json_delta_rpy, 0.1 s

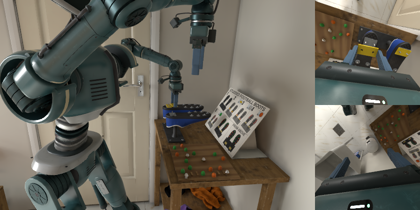R 413 52 487, 0 0 -100, 0 100 0, 110. L 257 488 220, 1 -1 -100, -43 90 -1, 55. Base. Camera 475 -613 583, -26 91 -32, 96 28 2

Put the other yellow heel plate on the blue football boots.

{"left": {"position": {"x": -1.1, "y": 0.6, "z": -0.4}, "rotation": {"roll": 0.3, "pitch": 0.3, "yaw": -0.3}, "grip": 0.41}}
